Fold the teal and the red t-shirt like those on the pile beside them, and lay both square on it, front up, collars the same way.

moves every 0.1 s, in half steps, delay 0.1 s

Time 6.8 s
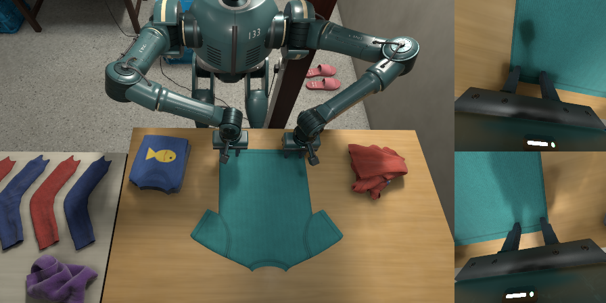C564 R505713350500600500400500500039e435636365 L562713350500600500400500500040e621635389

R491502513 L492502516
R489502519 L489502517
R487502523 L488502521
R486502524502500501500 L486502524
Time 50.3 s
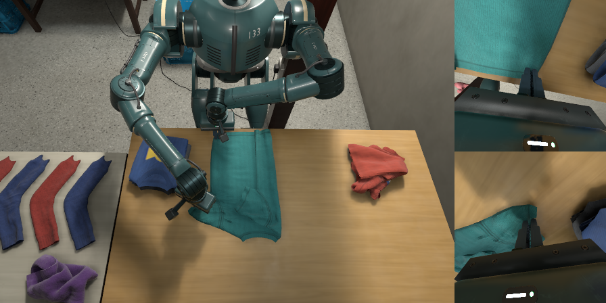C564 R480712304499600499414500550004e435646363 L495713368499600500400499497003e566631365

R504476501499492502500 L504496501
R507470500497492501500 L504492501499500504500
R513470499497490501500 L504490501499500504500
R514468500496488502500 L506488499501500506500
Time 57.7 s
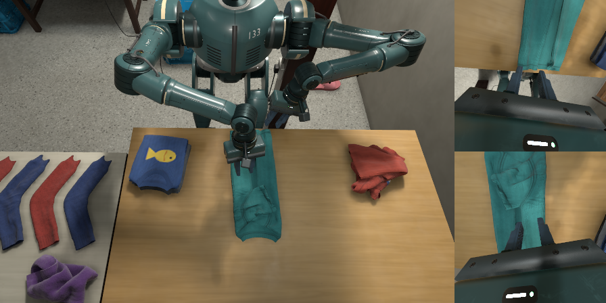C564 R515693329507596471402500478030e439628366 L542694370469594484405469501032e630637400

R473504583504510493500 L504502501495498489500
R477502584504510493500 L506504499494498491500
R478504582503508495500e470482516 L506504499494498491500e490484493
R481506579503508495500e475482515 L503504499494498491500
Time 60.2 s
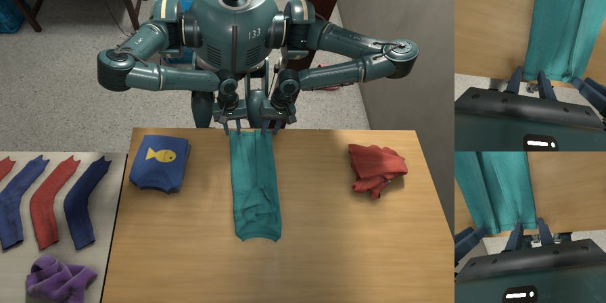C564 R509709368514596475401512493030e433629367 L541709370485596474401485500032e621637389

R502512501 L499510502501500498500e494496494
L500506500
L500502500
R500500500
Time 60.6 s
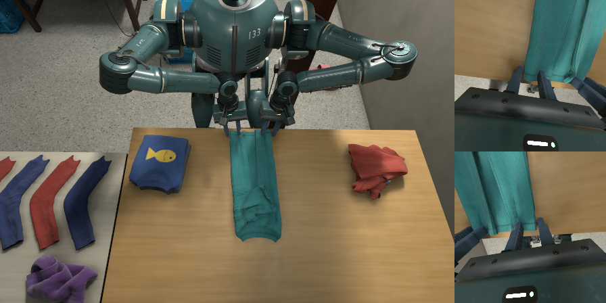C564 R509711369514596475401512493030e434630367 L541711370486596475401486500032e620637388

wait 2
R500504500 L500504500
R501506498 L500506500
R501508498 L499508497
R501508498 L499508497
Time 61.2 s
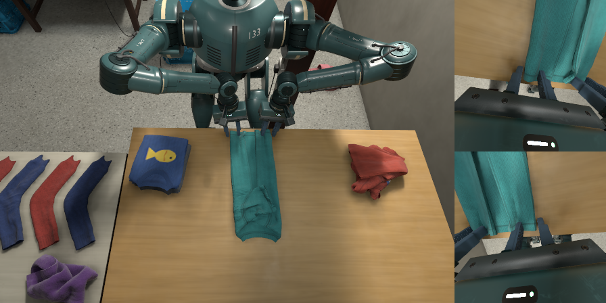C564 R509712368514596475401512493030e434630367 L541712370486596475401486500032e620637387

L498506499
R500506500500500500495 L498506499500500500495
hold
R504504501501500498491 L496504499499500502491
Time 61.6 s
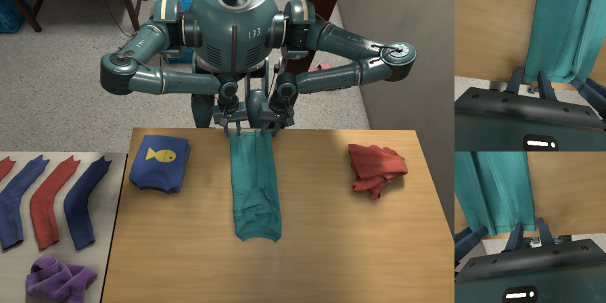C564 R509712368514596474401512493026e434631366 L541712370487596475401486500027e620638387

R507504500 L494504498
R504502501500500500492 L494502501500500500490
R504504501 L494502501502500501490
R503504499500500500497 L496504499502500501496
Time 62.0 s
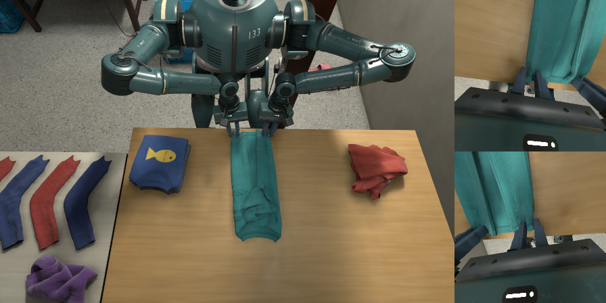C564 R510712368514596474401513493013e435631366 L540712370486596474401486500014e619638386

R503504499
R503504499500500500496 L496504499500500500497
R503504499
R504504501 L497504501
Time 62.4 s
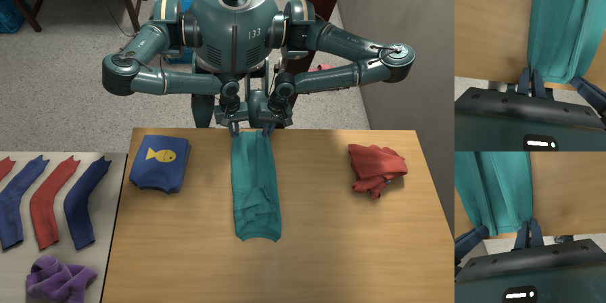C564 R511712368515595474401513493005e436631366 L539712370486596474401485500007e619638386

R504504501 L496504499
R504504501 L496504499
R502504501502500501490
hold
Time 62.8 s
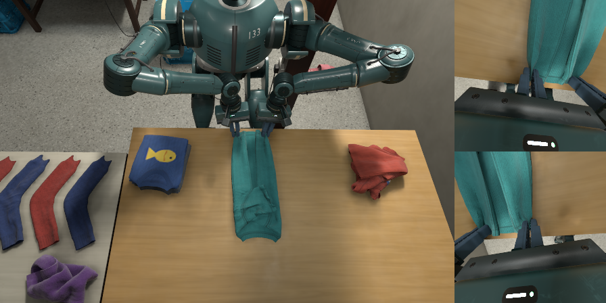C564 R512712368515595474401513493005e436631366 L538712370486596474401485500006e618638385

hold
hold
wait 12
R501492498 L498490499
R501478498499500502500 L499476497
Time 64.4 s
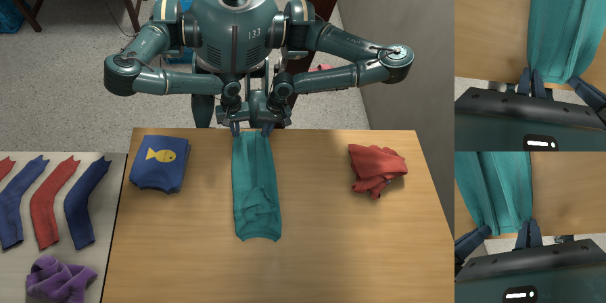C564 R512711368514596474401513493004e436631366 L538711370486596475401485500006e618637385

R501468496497500501500 L499468494498500499500
R500464493 L500466493
R499464487 L501464488497500501500
R501462484497500501500 L501462484
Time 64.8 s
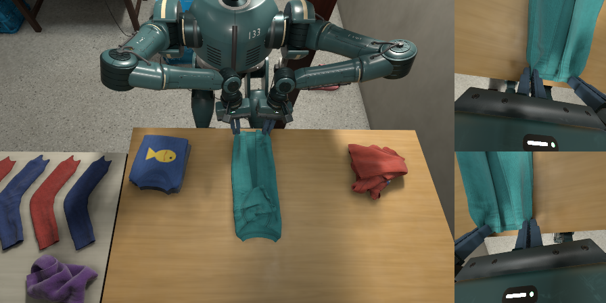C564 R512704367514595473401513493004e435627368 L538704368486595473401486500006e619634387

R501462481 L501460481497500501500
R501462477497500501500 L500462478
R500462471 L500462471498500499500
R501462467497500501500 L502462468498500499500e497482508
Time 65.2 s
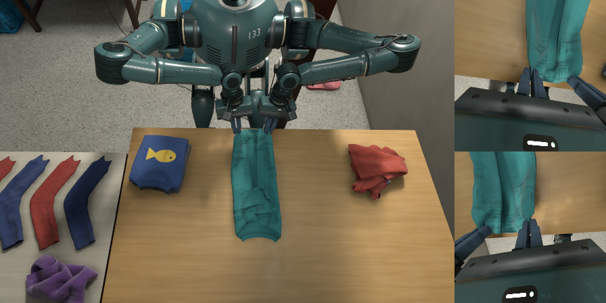C564 R512696362514595472401512493004e432624370 L538696363486595472401486500006e619631389

R501464462496500499500 L501462462496500499500e498482506
R502464458 L501464460e496488502
R503466453496500499500 L501466452497500501500e496492499
R502468451 L501468448496500499500e494490498
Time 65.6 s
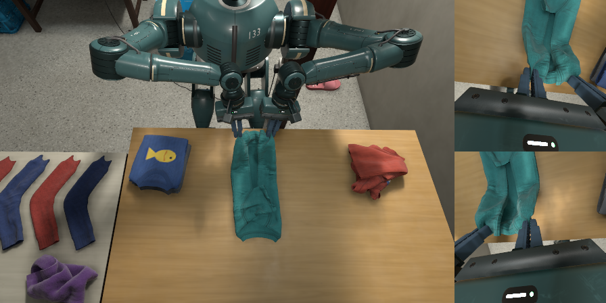C564 R512689354514594470401512492004e431623371 L538689356486594470401486501006e619628390

R503470446496500499500 L503470446496500499500
R502474441496500499500 L502474443496500499500
R501478438494500501500 L503478439496500499500
R502480436e511498498 L502480436496500499500
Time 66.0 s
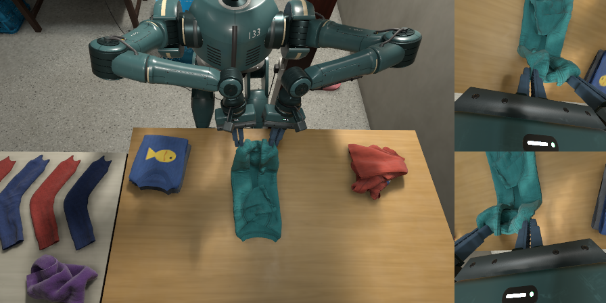C564 R512682342514593467401512492004e431622371 L539682344486594467401486501006e617627389

R503484435496500499500 L503484435496500499500
R503488435494500501500 L502488433494500501500
R502496433494500501500 L502494433494500501500
R502498433496500499500 L503498435496500499500
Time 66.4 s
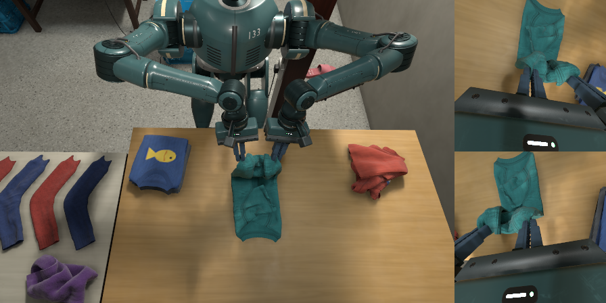C564 R513679329513593465401511492004e433623370 L539679330486592464401486502006e613627385

R502502433494500498500 L503502435496500499500e479502481
R502506436 L502506436496500499500
R503510439494500501500 L503512439496500499500
R503516442494500501500 L502516441494500501500
